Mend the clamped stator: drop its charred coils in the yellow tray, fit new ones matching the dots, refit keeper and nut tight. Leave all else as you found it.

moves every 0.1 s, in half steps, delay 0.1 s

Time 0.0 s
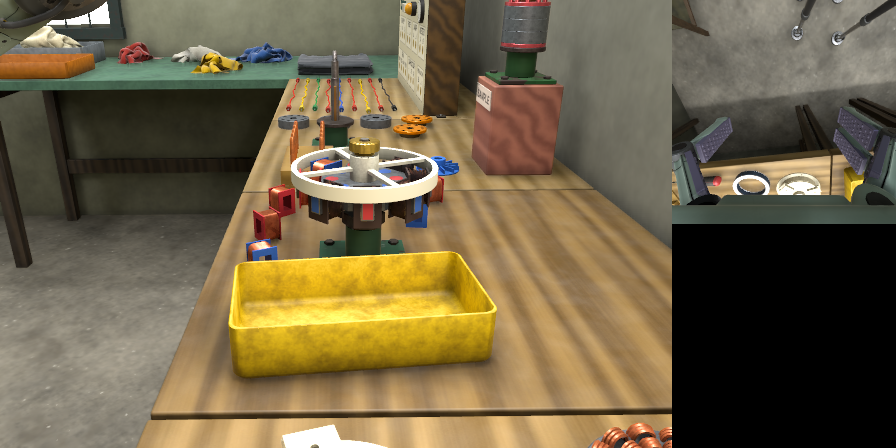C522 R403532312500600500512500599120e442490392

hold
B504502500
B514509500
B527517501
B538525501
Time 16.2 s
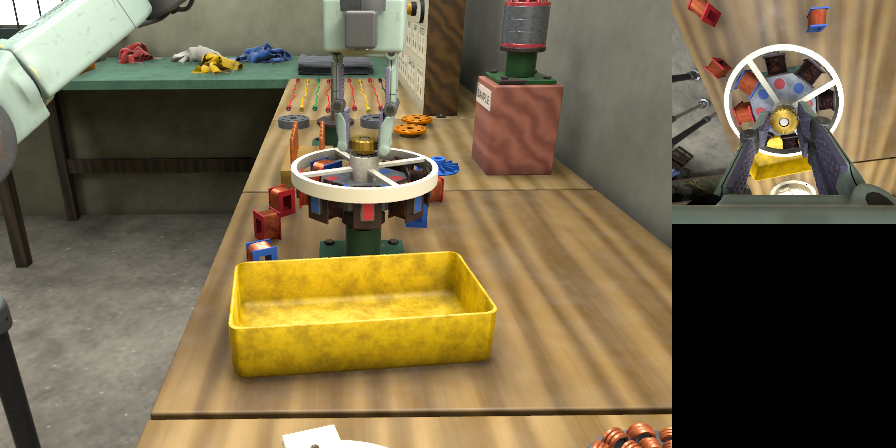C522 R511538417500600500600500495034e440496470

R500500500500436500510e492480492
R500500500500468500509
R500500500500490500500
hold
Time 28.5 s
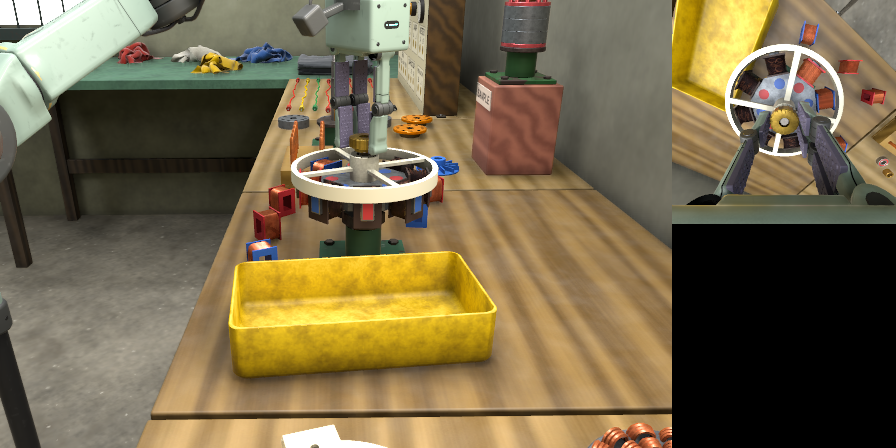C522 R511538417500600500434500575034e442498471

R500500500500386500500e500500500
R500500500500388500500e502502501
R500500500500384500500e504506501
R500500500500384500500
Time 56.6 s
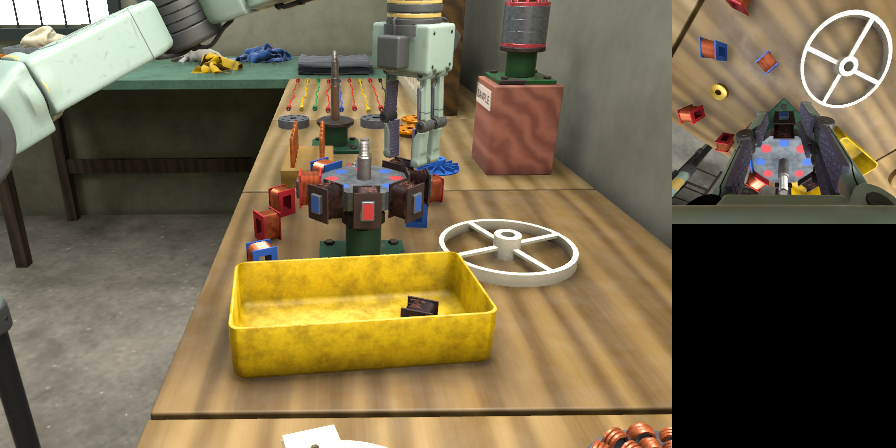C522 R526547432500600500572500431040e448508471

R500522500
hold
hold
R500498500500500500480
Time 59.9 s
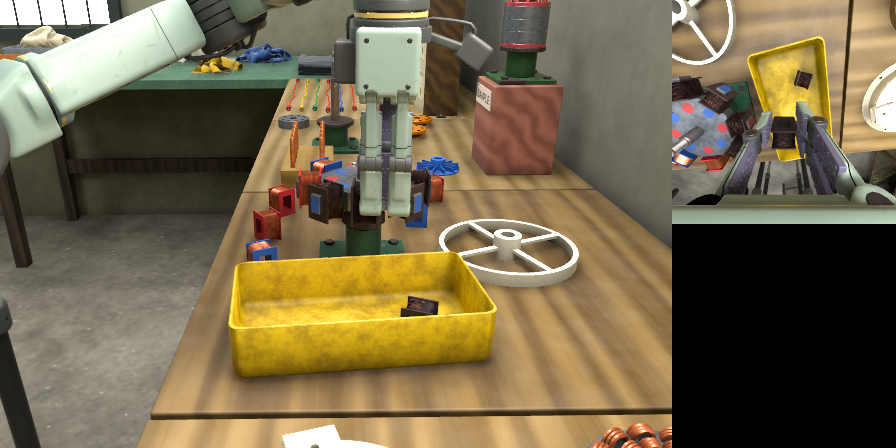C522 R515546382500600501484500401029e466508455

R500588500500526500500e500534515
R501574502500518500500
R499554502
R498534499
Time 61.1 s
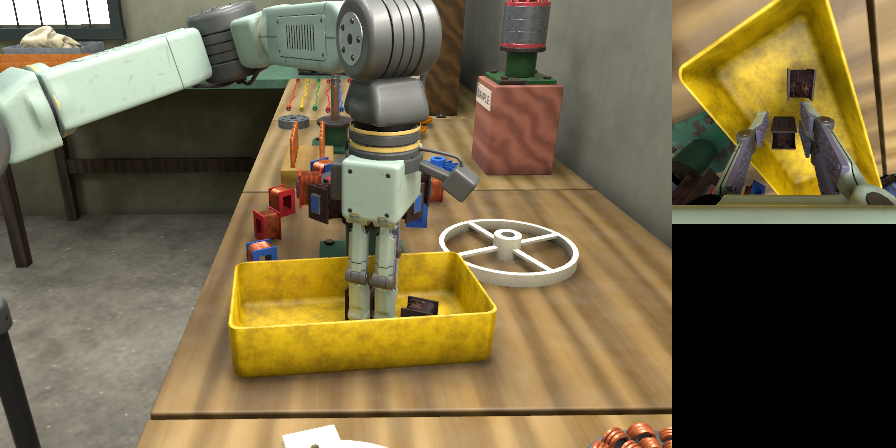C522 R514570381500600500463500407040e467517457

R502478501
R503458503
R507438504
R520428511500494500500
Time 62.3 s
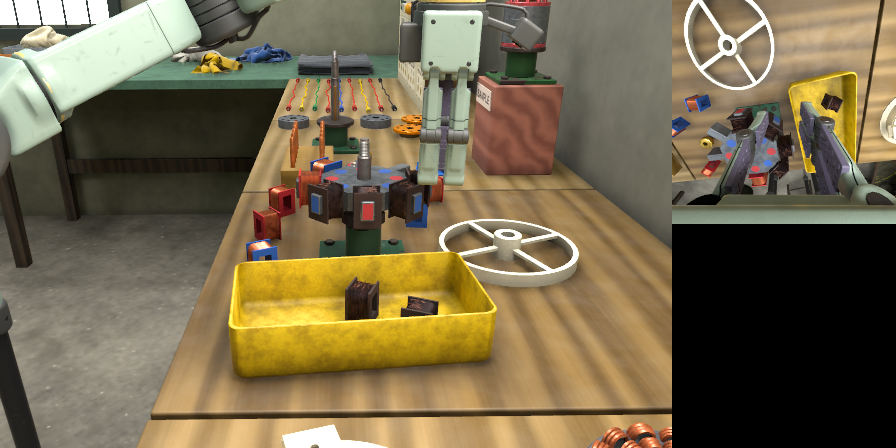C522 R531540402500600499490499400040e463503456

R501518566502486501500
R499532541502492501500
R499544518500496500500
R501544504
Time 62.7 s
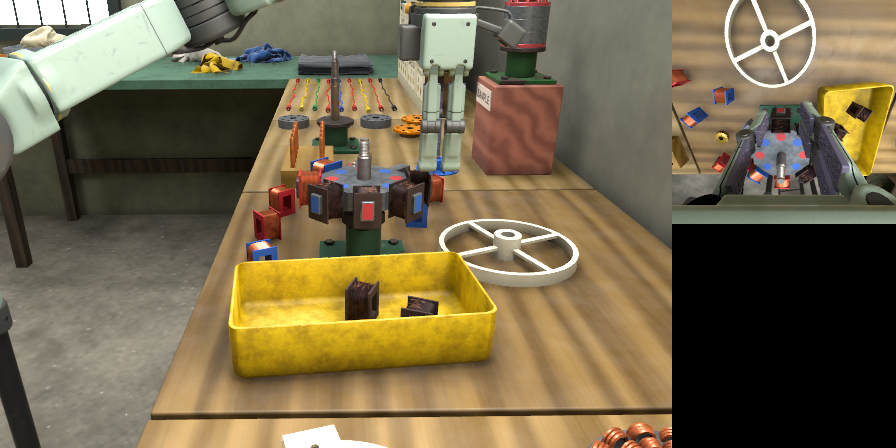C522 R532543417500600500501500400040e457505462

R500534500
R500520500
hold
R500502500
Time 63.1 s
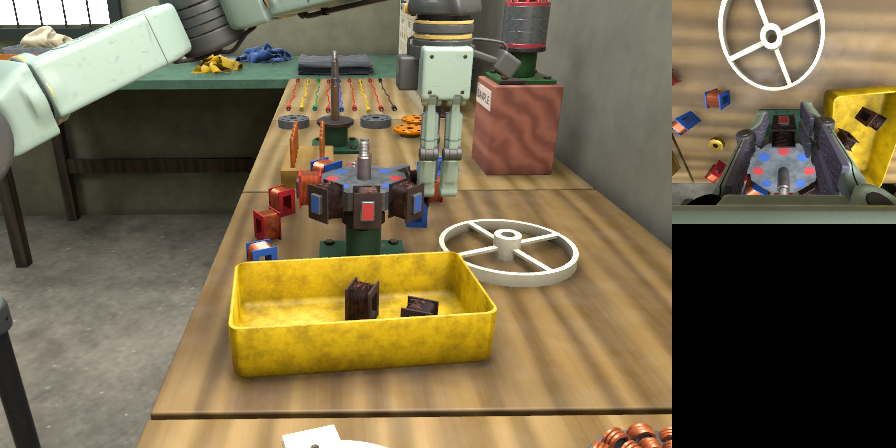C522 R532551417500600500502500400040e457508464

R501500498501500498480
hold
R500500500500500500500
hold
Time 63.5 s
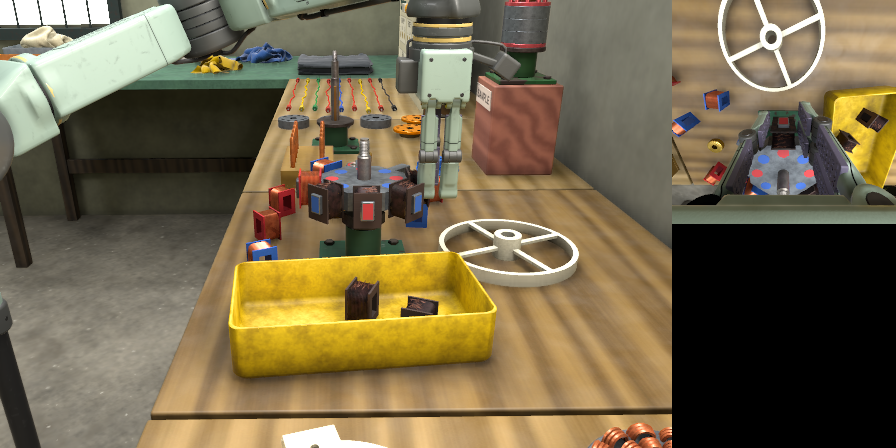C522 R532551417500600500502500400032e457509465

hold
hold
hold
hold
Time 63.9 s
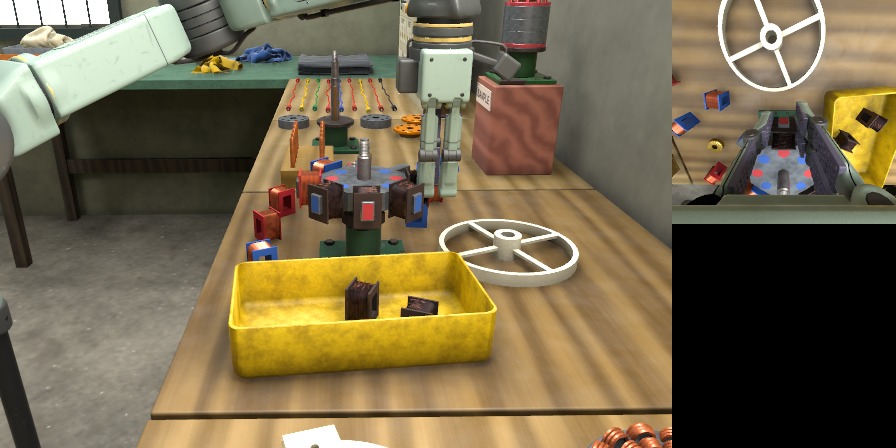C522 R532551417500600500502500400029e457509464

R515500500
R531500500
R545498502
R549496501
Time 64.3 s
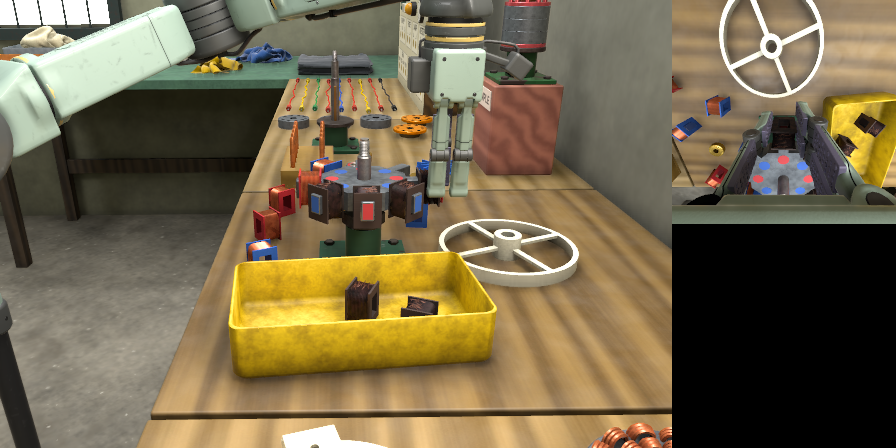C522 R536551417500600500502500400029e459509463

R548482500
R539466500
R513440497501502498500
R484422490501504498500
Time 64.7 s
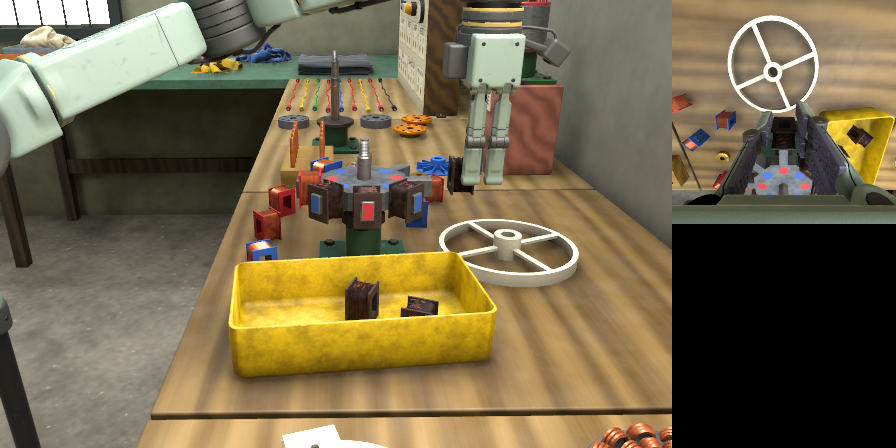C522 R545546417500600500502500400029e466507455

R455416474501506498500
R437428456502506501500e481468503
R427454441e481478507
R423480434499504502500
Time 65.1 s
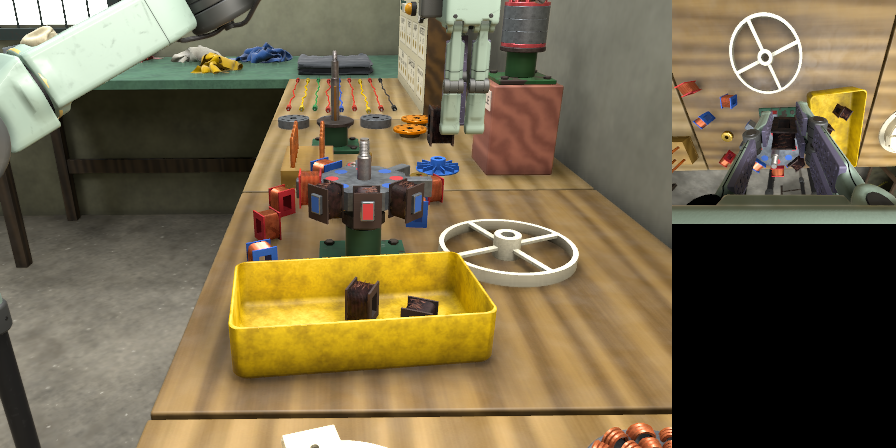C522 R535530411501600501498501400029e462500455

R418504428
R418522426499504502500
R425546430499506504500
R433566441
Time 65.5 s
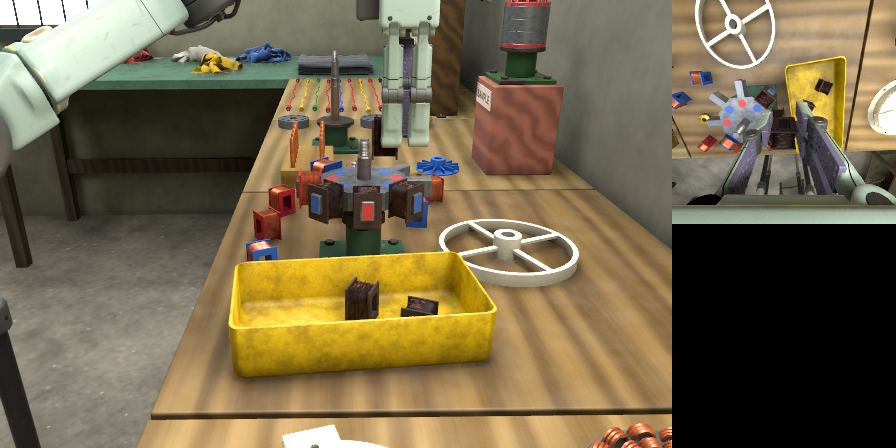C522 R518532396501600501494501400029e459497457

R443584450498504501500
R456592457498504501500
R460598462498506501500
R467596468
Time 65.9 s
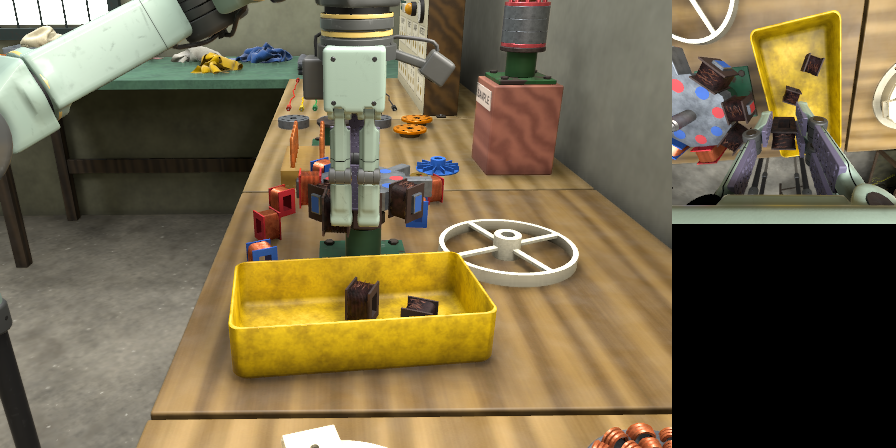C522 R507549385500600501491501400029e459503460

R473588476500504500500
R481574485
R491552494
R497534497
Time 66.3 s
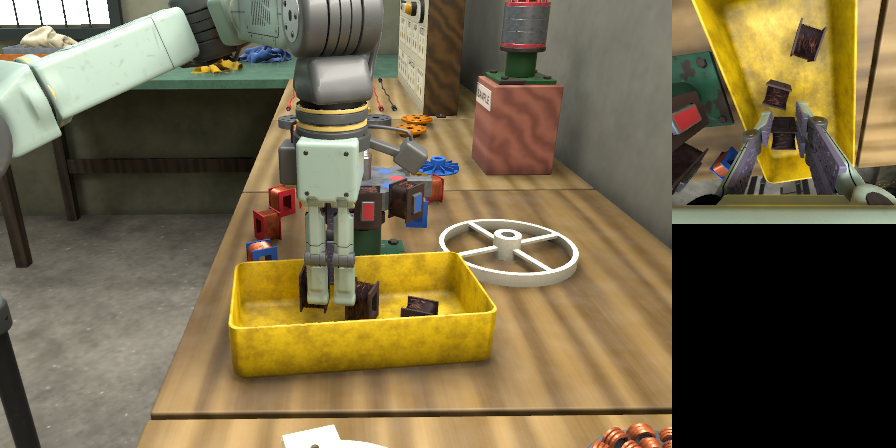C522 R502567381500600501489501401029e461509461

R500514500
R500504500
hold
hold
R500500500500500500511
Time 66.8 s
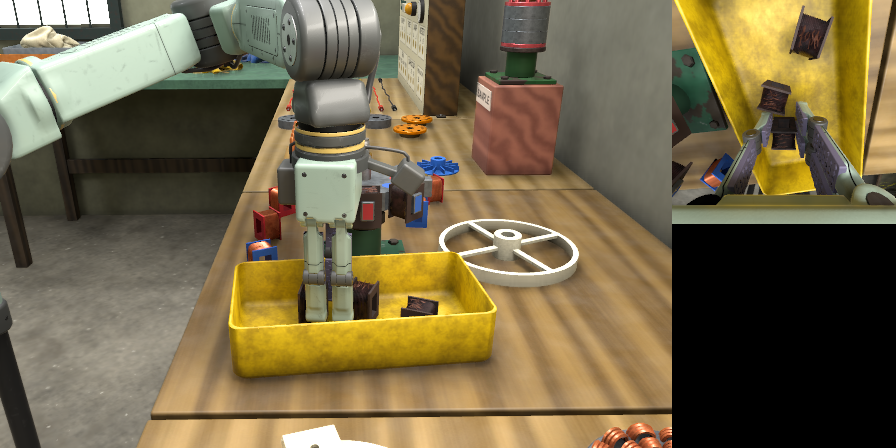C522 R502570381500600500489501401029e462512461

hold
hold
hold
R500498500
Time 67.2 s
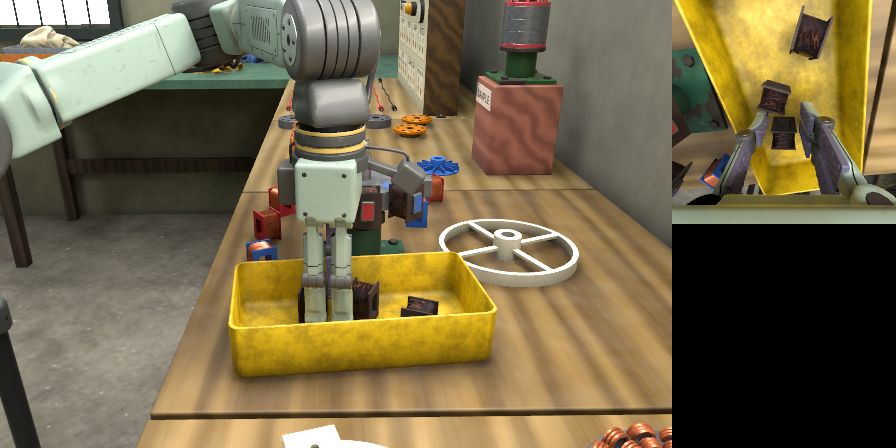C522 R502570381500600500489501401040e462512461

R500484500
R502468501500502500500
R508446502500504500500
R518434503500510500500
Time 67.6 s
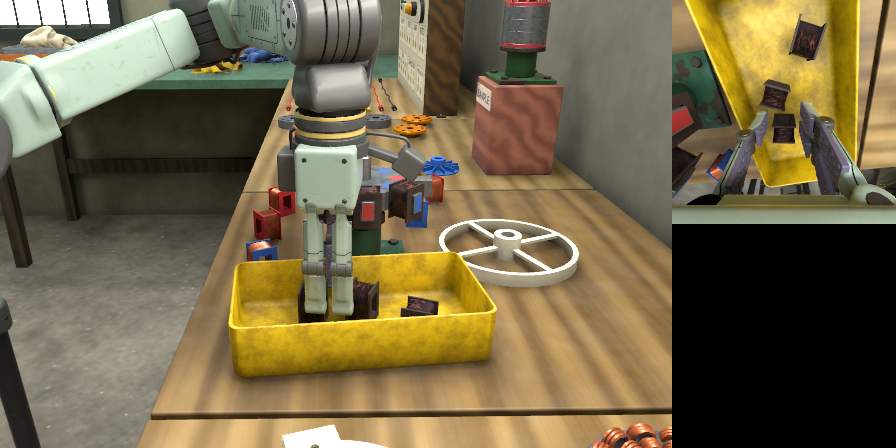C522 R502566381500600500488500401040e461510461

R536436505500520500500
R553446512499530502500
R559452518499536502500
R558458522500536500500
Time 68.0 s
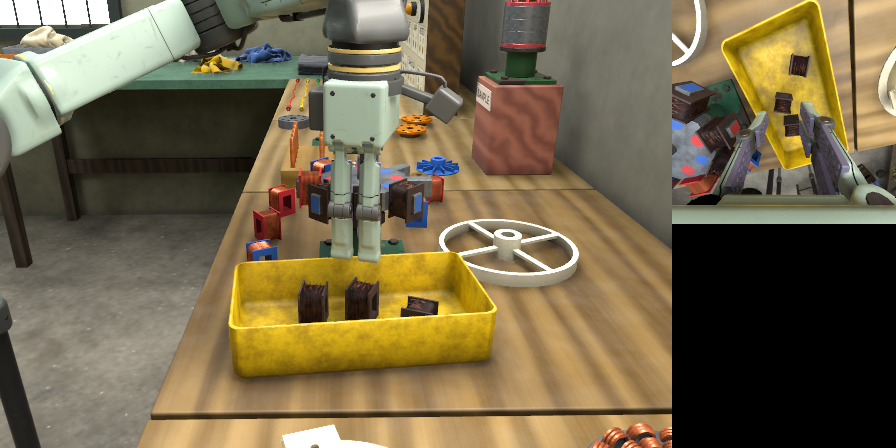C522 R511553383499600500472500404040e463506458

R556458531501536498500
R549462542501536498500
R543468557501536498500
R532480565500534500500e486496513
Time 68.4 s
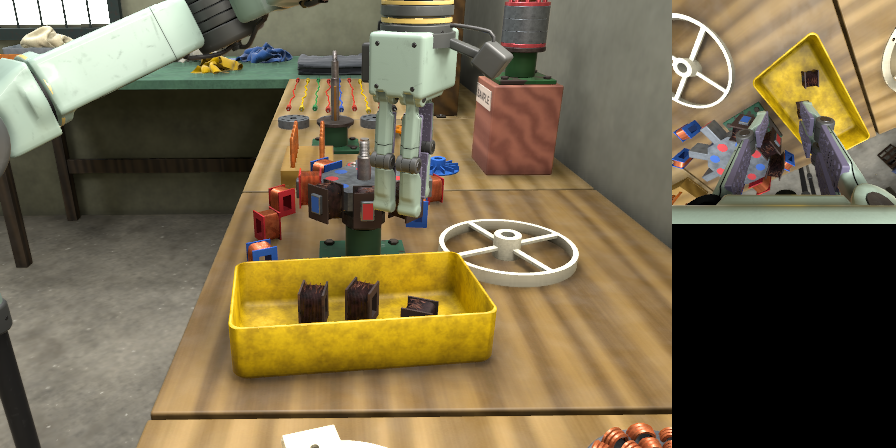C522 R522544390500600500447500415040e465506456

R519494559500530500500e476488519
R509506550502526499500
R502526530502514499500
R501542513
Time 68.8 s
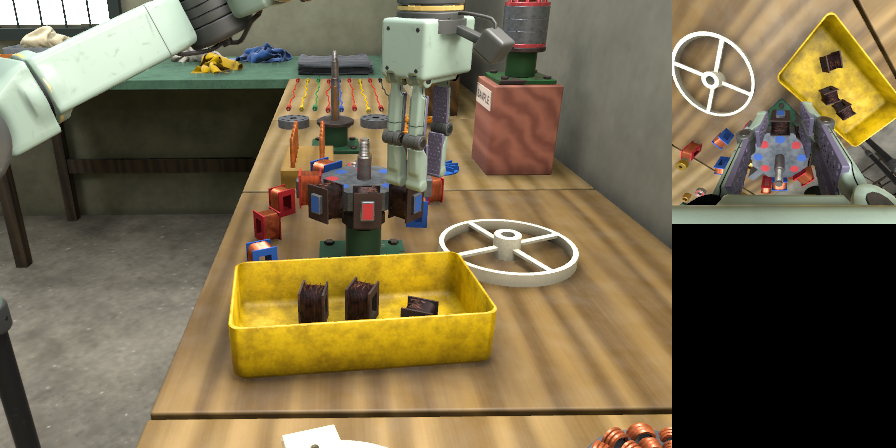C522 R526543402500600500431500428040e461505459

R499540502500500500500
R500530500
hold
hold
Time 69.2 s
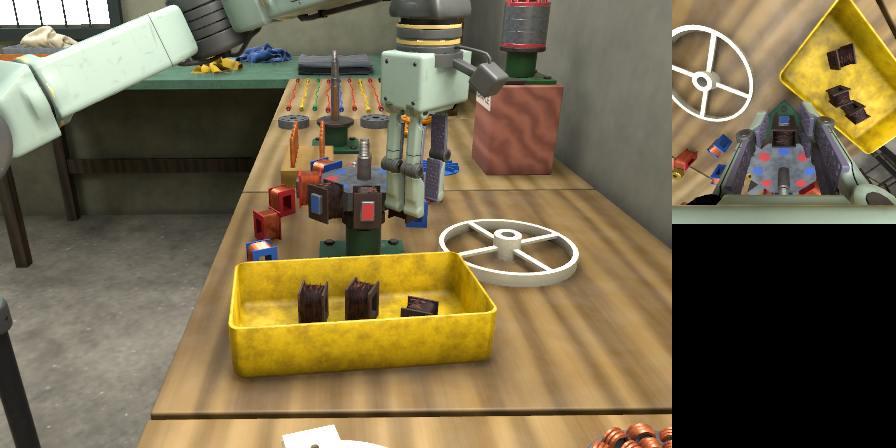C522 R526551403500600500431500428040e460509462

R500500500
R500500500500500500480
hold
hold
hold
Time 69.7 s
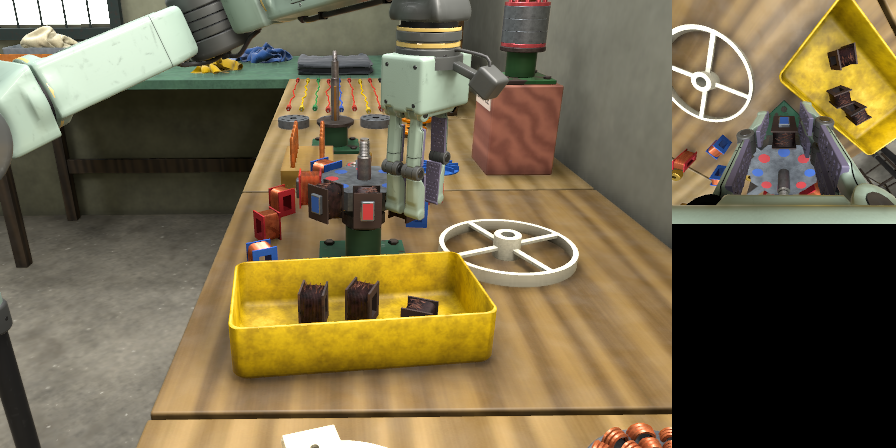C522 R526551403500600500431500428036e460509462

hold
hold
hold
hold
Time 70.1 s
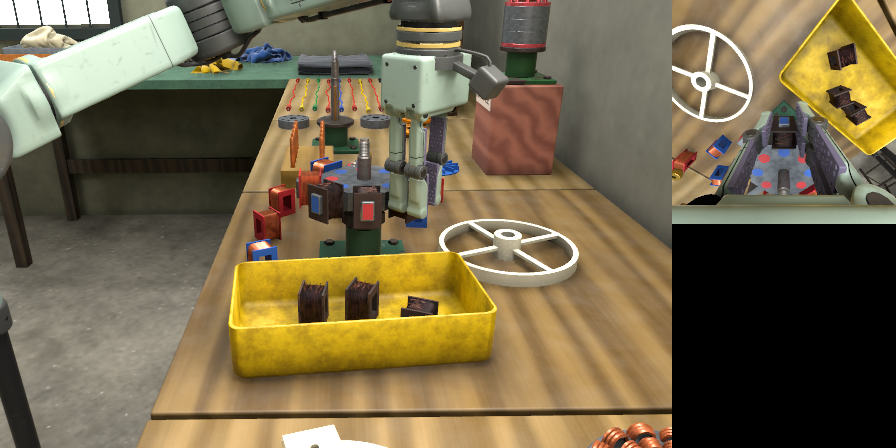C522 R526551403500600500431500428029e460509462

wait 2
R511500489
R523500477
R531500469
R532500467501502498500
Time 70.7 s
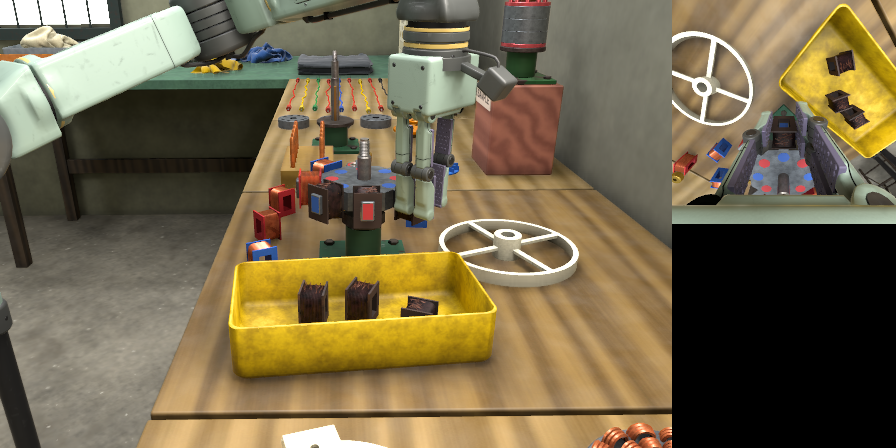C522 R528551400500600500431500428029e463509459

R518500470501514498500
R502498476500526500500
R490498477498534499500
R486500476498538499500
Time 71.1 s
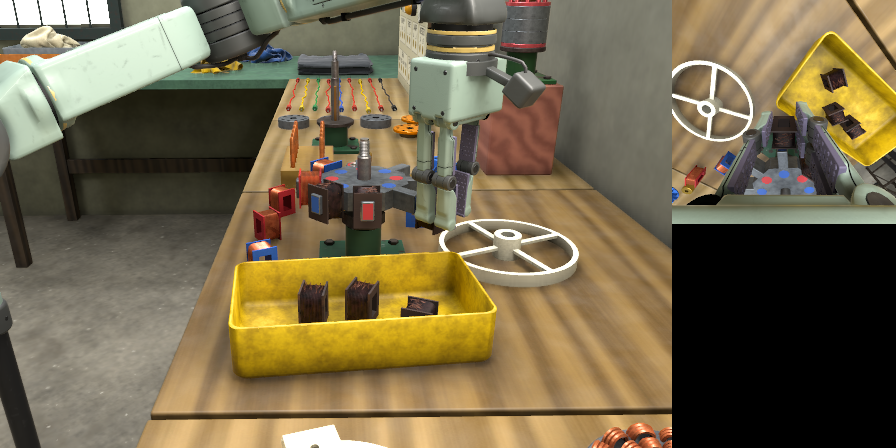C522 R532551394500600501424500435029e468509454

R484500475500540500500
R483500477500538500500
R483504477500538500500
R485508477499538502500
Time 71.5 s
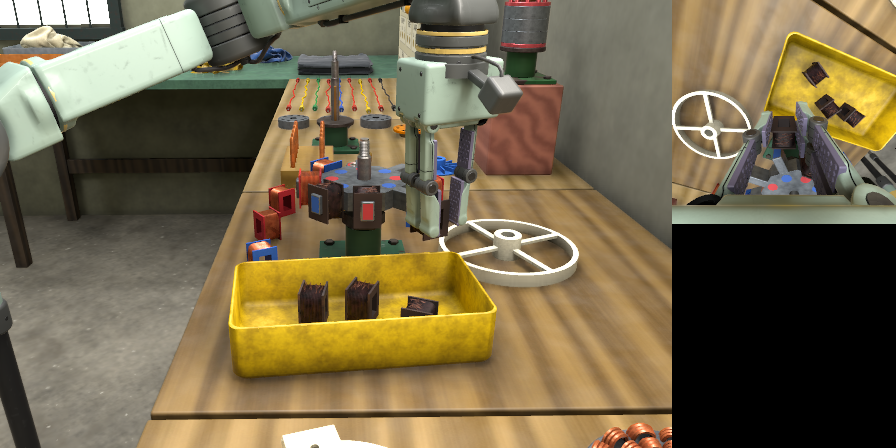C522 R529551389500600500409500459029e468510453

R487514480499538502500e505504495
R488520484500536500500e496488499
R489522487500538500500e496490501
R492524490500538500500
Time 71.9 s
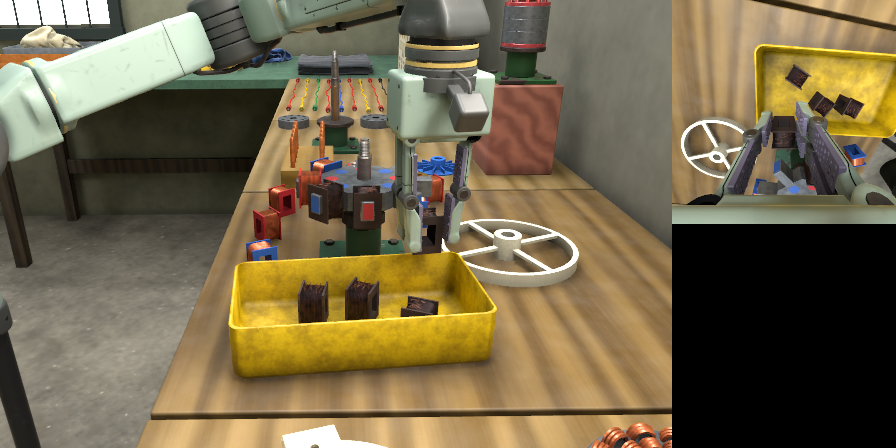C522 R526554385500600500401500486029e469510453

R496526493500538500500
R495530495500538500500
R495528495500538500500
R497528495500536500500
